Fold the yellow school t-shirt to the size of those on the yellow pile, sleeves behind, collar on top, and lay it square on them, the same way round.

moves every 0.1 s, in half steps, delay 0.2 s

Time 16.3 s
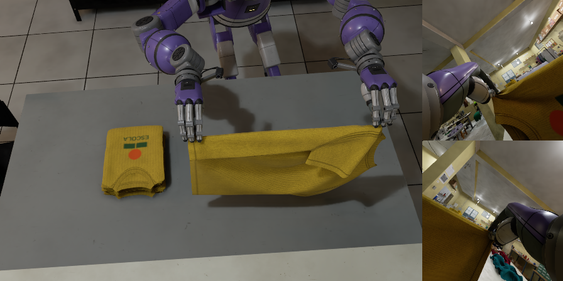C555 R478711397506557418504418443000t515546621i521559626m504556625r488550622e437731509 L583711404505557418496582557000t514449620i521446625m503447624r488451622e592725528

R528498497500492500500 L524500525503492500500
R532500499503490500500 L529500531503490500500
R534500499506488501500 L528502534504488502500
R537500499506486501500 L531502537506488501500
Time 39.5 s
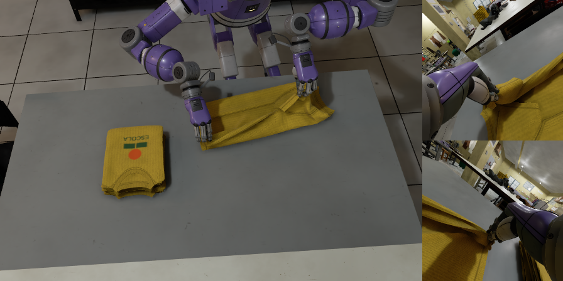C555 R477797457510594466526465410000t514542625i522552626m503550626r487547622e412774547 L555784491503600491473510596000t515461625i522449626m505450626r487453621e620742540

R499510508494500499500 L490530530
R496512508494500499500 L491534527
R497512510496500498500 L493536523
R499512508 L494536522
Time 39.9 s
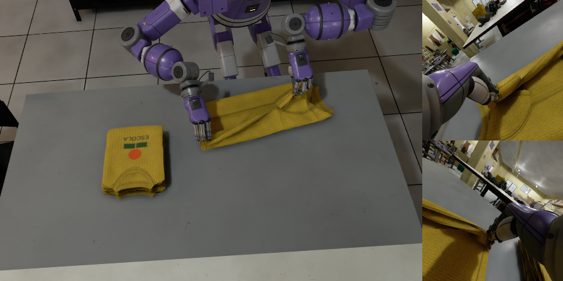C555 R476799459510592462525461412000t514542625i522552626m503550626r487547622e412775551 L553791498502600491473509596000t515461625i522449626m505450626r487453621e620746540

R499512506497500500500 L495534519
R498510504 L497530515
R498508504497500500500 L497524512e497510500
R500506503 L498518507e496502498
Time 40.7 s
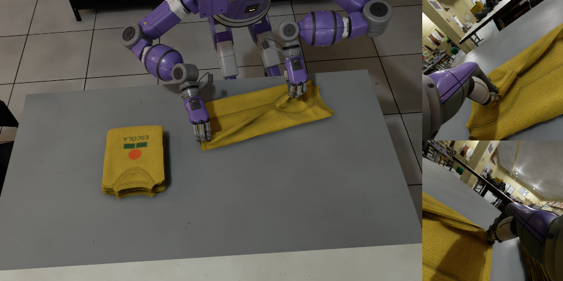C555 R476803461511591459525458413000t514542625i522552626m503550626r487547622e412778555 L551801503502600491473509596000t515461625i522449626m505450626r487453621e619752541

L500500500
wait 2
R498502501 L498504501503500500500
R500506503 L500508503504500502500
R500508503 L498510504504500502500
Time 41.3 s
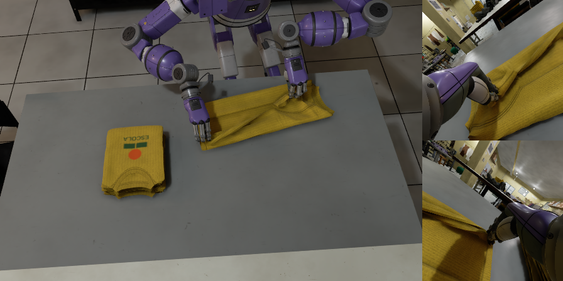C555 R476803461511591460525458413000t514542625i522552626m503550626r487547622e412778555 L551802504502600492473508596000t515461625i522449626m505450626r487453621e619753541

R498506504t507546473i496472485m503486492 L498508504504500502500t506457475i496528485
R498504504503500500500t505531484i498484492m502495495r500506500 L498504504506500501500t504470485i498517492m500505496r499494501
R499502506508500501500t502503496i499504499m501510499r500514500 L499502506506500501500t501496496i499495499m499491499r500488501
R499500506512500503500t501484499i500510498m500518499r500517500 L498500507504500502500t500513500i500489499m499484500r500478502
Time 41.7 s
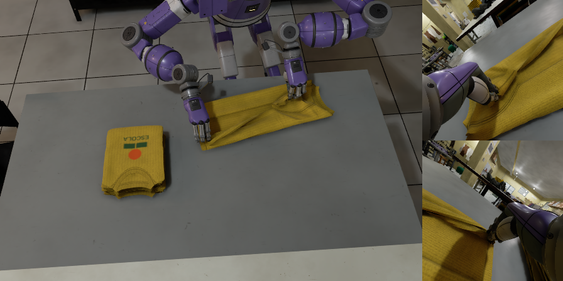C555 R476804462511591460525459412000t514542625i521553626m503550626r487548622e412778556 L551803505501600496473504596000t515461625i521448626m505450625r487452621e619753541

R498498507514500505500t502480500i502516499m501516500r500517500 L499500508504500502500t500517500i502484499m500484500r500483500
R498498507514500505500t502478500i501516499m501513500r500510500 L499500508504500502500t500518501i502484499m500486500r500489499
R499498508516500505500t500491500i500508500m501505500r500506500 L497500510506500501500t500508500i501491500m500494500
R497498510518500504500t500499500i500501500m500501500 L496500511507500502500t500501500i500498500
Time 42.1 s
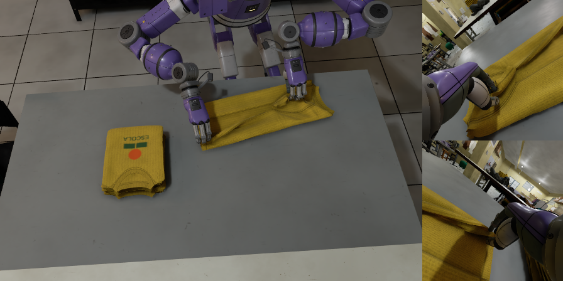C555 R475804463509595469526468409028t515525624i521568625m504568625r487567622e410773553 L550803506500600499473501596027t515474624i521433625m504433625r487432622e619754541

R496500511518500504500 L497498510508500501500
R494500515516500505500 L498496511510500503500m500501500
R495498519518500507500 L497496512512500503500
R494496522519500505500 L495496514514500505500
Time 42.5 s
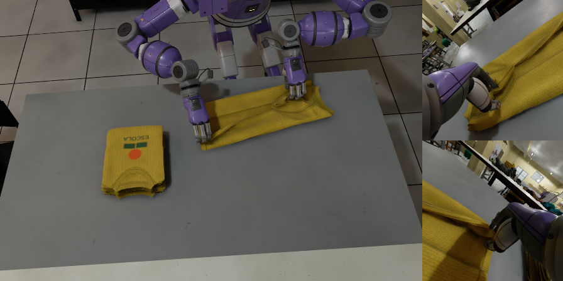C555 R474804466505598482527481405030t515524624i521569625m504569625r487570622e409768549 L550803509498600505473495596030t515476624i521431625m504430625r487430621e619754541

R493490520516500505500 L495490514514500505500
R495484516512498503500 L499482508510502503500
R498474511510496503500t500499500i500501500m500501500r500501500 L504470499508504501500t500501500i500499500m500499500r500499500e508474501
R497460510510492503500 L512456496510508503500
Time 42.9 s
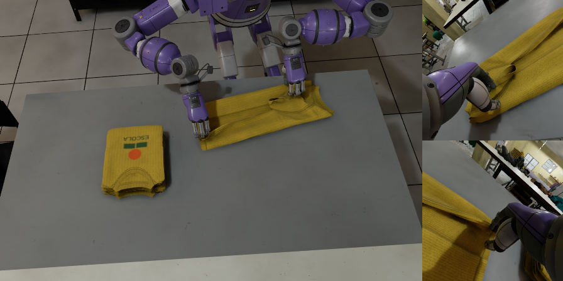C555 R473802471502600494528494404030t515524624i521569625m504569625r487570622e408763547 L549801512496599514474485595030t515476624i521431625m504431625r487430621e619753541

R497446510510488503500r500502500 L518442494510512503500t500502500m500498500r500499500
R503442508504484502500t500499500r500501500 L527442492506516501500
R510444503501482502500t500499500i500501500m500501500r500501500 L534446489500518500500i500499500r501499500
R515444503500482500500 L543448484497518500500
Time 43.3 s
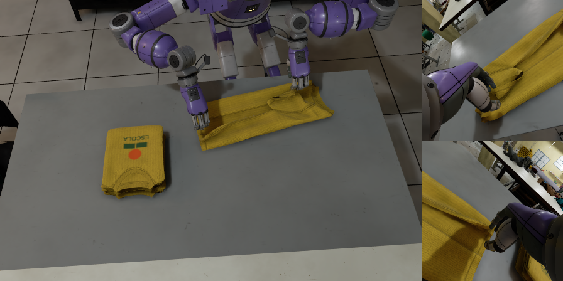C555 R473792474500600500536500407032t515523624i521570625m504570625r487571622e407756545 L553790511496598521482479596032t515477624i521430625m504429625r487429621e624745544

R522446506502480499500t500499500i500501500m500501500r500501500 L550452480497520500500i500499500m500499500r500499500
R528450507500478500500t500499500 L558458474496522501500r500499500
R530452507500476500500 L567462469493524500500
R534456509500476500500 L573470467490524500500e538490556
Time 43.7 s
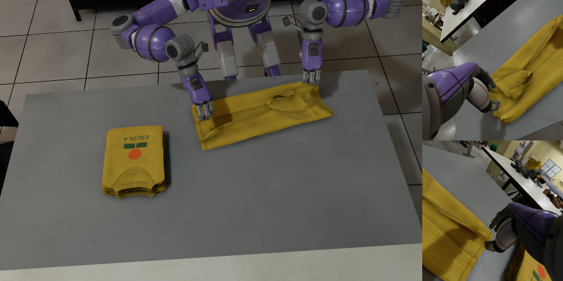C555 R477780475500600500550500413034t515523624i521571625m504571625r487572622e410757540 L564779506499598518497482598034t515477624i521429625m504428625r488428621e632741553

R536462508500478500500i500501500m500501500 L570476467487522500500t500501500i500499500
R530472507500482500500 L558484474488518501500
R518484504500488500500 L536494485493512500500
R507494502 L517498492
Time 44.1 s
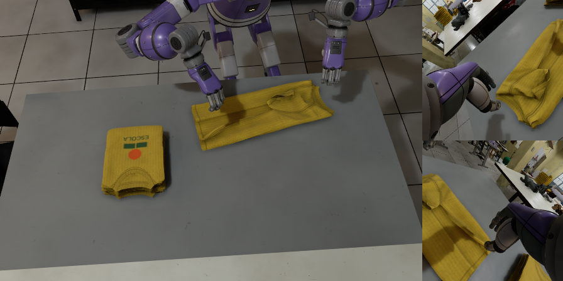C555 R484772476500600499564500423035t515522624i521572625m504572625r487572622e415760532 L578774499501599510514490599035t515478624i521428625m504428625r488428621e639740564

hold
R500500500
hold
hold
B497496496
